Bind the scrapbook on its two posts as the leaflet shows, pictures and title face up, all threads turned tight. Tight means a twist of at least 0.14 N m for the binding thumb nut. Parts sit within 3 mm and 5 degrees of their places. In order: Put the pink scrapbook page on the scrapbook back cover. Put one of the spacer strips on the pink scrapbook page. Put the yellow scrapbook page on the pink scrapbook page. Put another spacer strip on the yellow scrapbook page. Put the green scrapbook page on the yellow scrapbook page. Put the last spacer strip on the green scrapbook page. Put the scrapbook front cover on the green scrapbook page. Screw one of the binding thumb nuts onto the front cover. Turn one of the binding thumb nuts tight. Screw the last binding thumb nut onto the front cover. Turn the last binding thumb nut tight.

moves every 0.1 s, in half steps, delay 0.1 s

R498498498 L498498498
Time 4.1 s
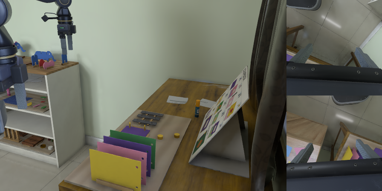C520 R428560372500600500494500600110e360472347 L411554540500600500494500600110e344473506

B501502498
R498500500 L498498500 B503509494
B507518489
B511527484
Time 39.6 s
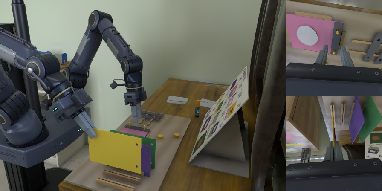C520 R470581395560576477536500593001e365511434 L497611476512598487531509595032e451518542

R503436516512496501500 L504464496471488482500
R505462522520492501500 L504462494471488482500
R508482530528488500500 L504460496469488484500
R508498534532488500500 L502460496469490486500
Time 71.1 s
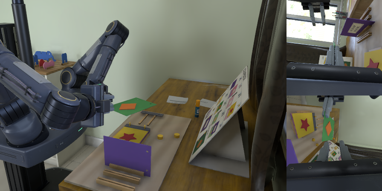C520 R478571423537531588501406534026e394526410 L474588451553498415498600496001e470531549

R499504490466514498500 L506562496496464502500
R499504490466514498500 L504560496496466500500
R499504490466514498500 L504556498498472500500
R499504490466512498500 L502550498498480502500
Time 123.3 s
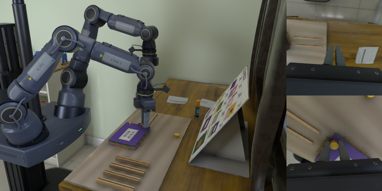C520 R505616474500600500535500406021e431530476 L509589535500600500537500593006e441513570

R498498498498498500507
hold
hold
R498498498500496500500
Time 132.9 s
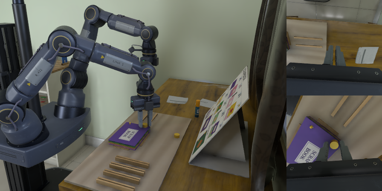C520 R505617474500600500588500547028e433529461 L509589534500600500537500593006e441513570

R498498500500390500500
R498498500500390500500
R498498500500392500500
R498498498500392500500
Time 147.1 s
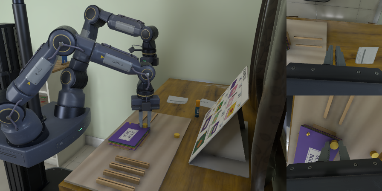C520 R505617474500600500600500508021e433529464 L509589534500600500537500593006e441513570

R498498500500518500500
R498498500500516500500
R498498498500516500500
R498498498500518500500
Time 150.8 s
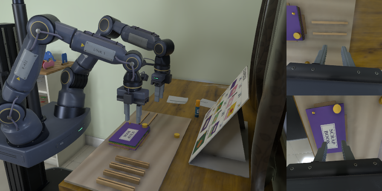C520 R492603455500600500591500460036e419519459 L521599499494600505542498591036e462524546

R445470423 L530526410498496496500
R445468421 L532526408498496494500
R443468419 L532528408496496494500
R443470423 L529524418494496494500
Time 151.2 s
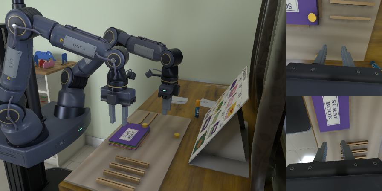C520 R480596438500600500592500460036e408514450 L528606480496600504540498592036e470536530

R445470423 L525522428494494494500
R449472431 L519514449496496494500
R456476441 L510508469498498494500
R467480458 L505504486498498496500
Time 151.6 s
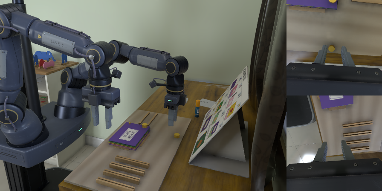C520 R469590422500600500592500460036e397511443 L533610466499600501537499593036e474548518

R480488473
R491494489
hold
hold
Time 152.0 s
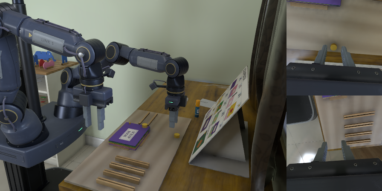C520 R465588417499600500591501460036e393511441 L533610465500600500536500593036e474550516

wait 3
R500498504 L500496504
hold
hold
R498498502
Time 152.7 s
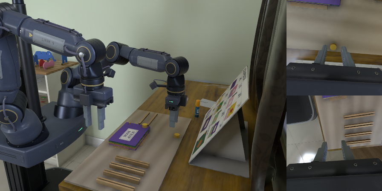C520 R465588417499600500591501460036e393511441 L533610465500600500536500593036e474550517

hold
L500500502
L502504500
L504512498
L508522495
L512530495
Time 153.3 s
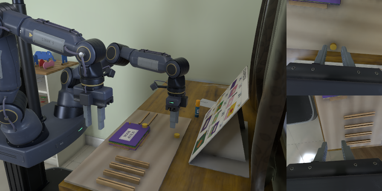C520 R465588417499600500591501460036e393511441 L534611465500600500536500593036e474551516

L512536495
L510534495
L506530498
L502524500
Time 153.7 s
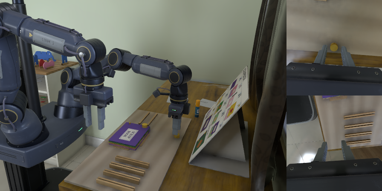C520 R465588417499600500591501460036e393511441 L536619463500600500536500593036e476557514

L500514502
L498508502
hold
hold
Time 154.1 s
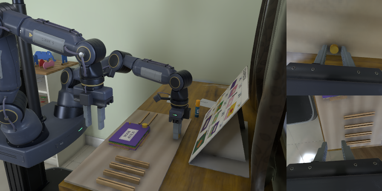C520 R465588417499600500591501460036e393511441 L537622463500600500536500593036e477558514

hold
L498498500498502500464
hold
L498498502500500500500
hold
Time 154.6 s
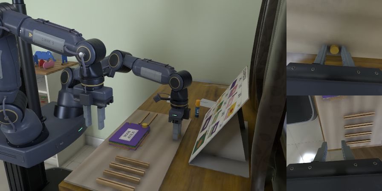C520 R465588417499600500591501460036e393511441 L537623463500600500537500593030e477558514

hold
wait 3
L498494502
L498484502
L496466502
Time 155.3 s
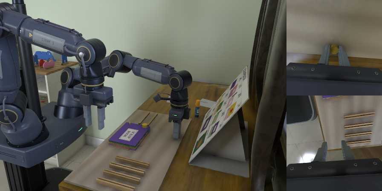C520 R465588417499600500591501460036e393511441 L537622463500600500536500593021e477558514

L492452505
L477448510
L457452515
L431466522
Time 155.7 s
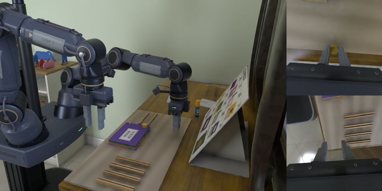C520 R465588417499600500591501460036e393511441 L535614464500600500536500593021e475553515

L416484531
L404494534
L400498536
L398500537500502502500
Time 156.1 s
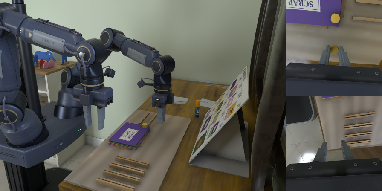C520 R465588417499600500591501460036e393511441 L519610469501600500536500593021e466534526

L402502534
L416504529
L431506524
L457508517
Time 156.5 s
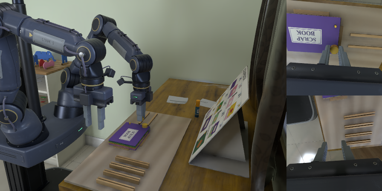C520 R465588417499600500591501460036e393511441 L499610476501600500537500593021e456522535

L478506507
L492504505
L496500502
hold
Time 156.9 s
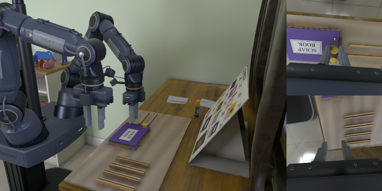C520 R465588417499600500591501460036e393511441 L493612478500600500537500593021e453520538

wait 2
L498500502
L494500502
L492502505
L490504505
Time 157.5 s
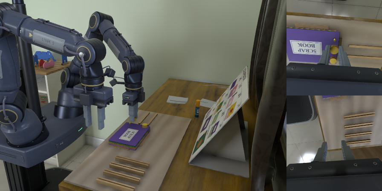C520 R465588417499600500591501460036e393511441 L492612479500600500537500593021e453520538

L490504505
L488504505
L488504505
L488504505
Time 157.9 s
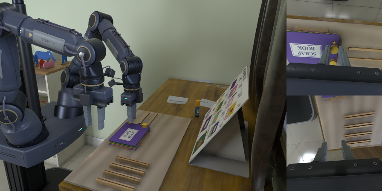C520 R465588417499600500591501460036e393511441 L491613479500600500537500593021e452519538

L490506505
L492506505
L496506502
L498508502
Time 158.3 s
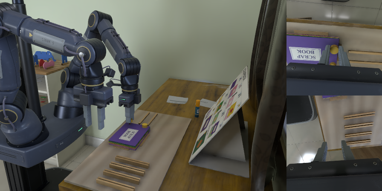C520 R465588417499600500591501460036e393511441 L489615480500600500537500593021e452519539

L498508502
L498506502
hold
hold
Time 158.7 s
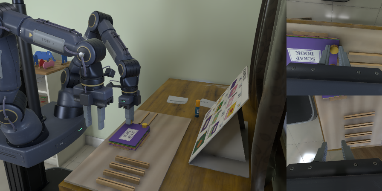C520 R465588417499600500591501460036e393511441 L489616480500600500537500593021e452519538

L500502500500544500500
L500502500500592500500
L500502500500612500500
L500502502500612500500
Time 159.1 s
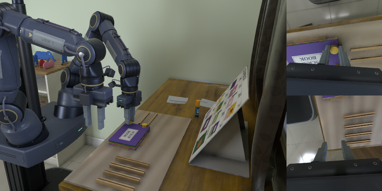C520 R465588417499600500591501460036e393511441 L489616480500600500564500576021e454520540

L500502502500614500500
L500502502500614498500
L500502500500616498500
L500502500500614500500
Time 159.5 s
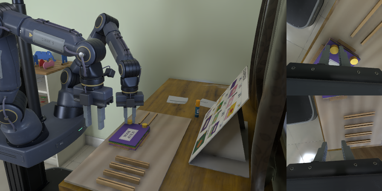C520 R465588417499600500591501460036e394511441 L489617480500600500600500505021e459523544

L500502500500614500500
L500502500498614500500
L500502500498616500500
L500502500500616500500
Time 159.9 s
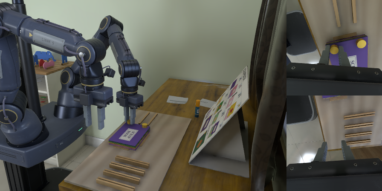C520 R465588417499600500591501460036e393511441 L489617480500600500571500429021e464526547

L500502500500616500500
L500502500498616500500e529526518
L498502500498612500500
L498502500500612498500
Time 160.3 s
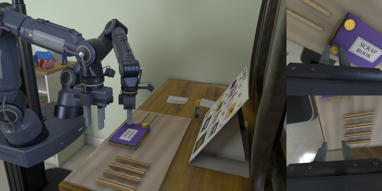C520 R465588417499600500591501460036e393511441 L489617480499600500494500400021e469530550

L498502500500616498500
L498502500498608500500
L498502500500570502500
L498502500500526500500
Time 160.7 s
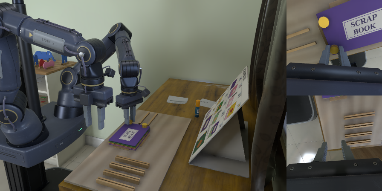C520 R465588417499600500591501460036e393511441 L489617480500600500424500435021e473534553

hold
hold
L498498500
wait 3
L498498500500500500510
L498498500500500500507
hold
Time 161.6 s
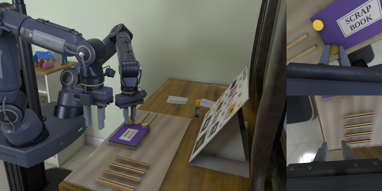C520 R465588417499600500591501460036e393511441 L489617480500600501417500444021e474535553

hold
L500500502500498500500
L500500502500464500500
L498502502500420500500
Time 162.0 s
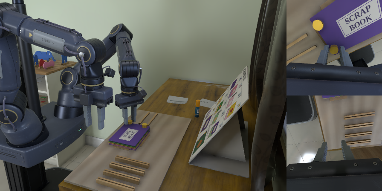C520 R465588417499600500591501460036e393511441 L489617480500600501417500444028e474535553

L498500500500396500500
L498498500500392500500
L500498500500390500500
L498498502500392500500
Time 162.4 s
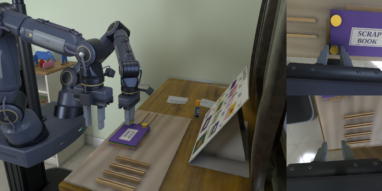C520 R465588417499600500591501460036e393511441 L489617480500600500471500404028e470531551

L500498502500390498500
L498498502500392498500
L498498500500392500500
L498498500500390500500
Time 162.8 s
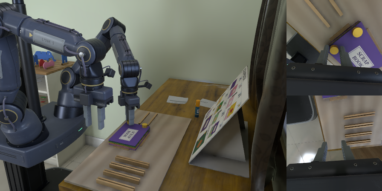C520 R465588417499600500591501460036e393511441 L489617480500600500549500413028e465527548

L500498500500390500500
L498498502500390500500
L498498502500392500500
L498498502500390500500
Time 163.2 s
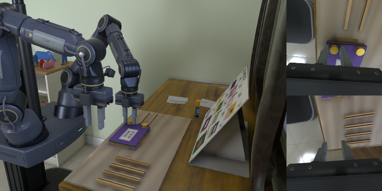C520 R465588417499600500591501460036e393511441 L489617480500600500597500475028e461524545

L500498502500390500500
L500498500500390500500
L498498500500388500500
L498498500500392500500
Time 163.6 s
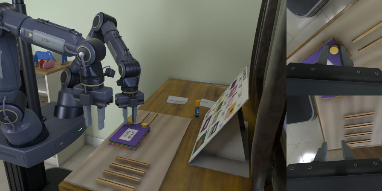C520 R465588417499600500591501460036e393511441 L489617480500600500584500554028e456521541

L498498502500390500500
L498500502500390500500
L498500502500390500500
L500498500500390500500
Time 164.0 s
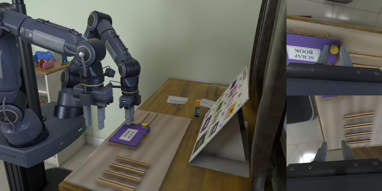C520 R465588417499600500591501460036e393511441 L489617480500600500521500598028e451519537

L500498500500392498500
L498498502500390498500
L498498502500392500500
L498498502500392500500
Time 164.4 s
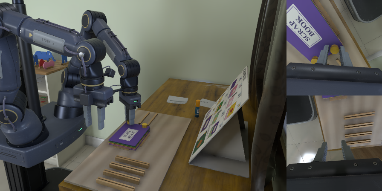C520 R465588417499600500591501460036e393511441 L489616480500600500443500582028e445517532

L498498500500392500500e481498479
L498498500498388500500
L500500502500390500500
L498500502500394500500
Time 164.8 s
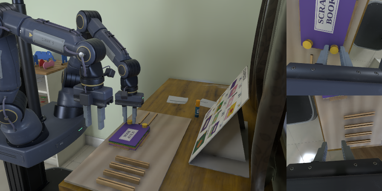C520 R465588417499600500591501460036e393511441 L489616480500600500401500515028e441517527

L498498500500428498500
L498498502500470498500
L500500502500494500500
hold
